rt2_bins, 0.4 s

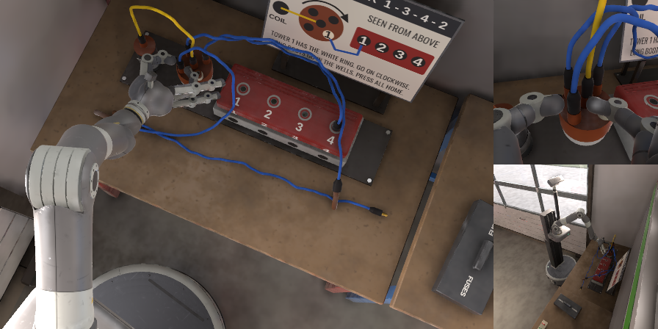R 738 278 164, 95 4 -30, 3 -100 -6, 26, tips 0 -26 157, 30 116 164, 0 23 160, -30 114 165. Base. Camera 360 -190 1507, 19 13 -97, 58 -81 0

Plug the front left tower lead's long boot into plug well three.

0 127 128 128 128 128 128 212 128 128 128 128 131 126 128 128 128 128 130 126 128 128 128
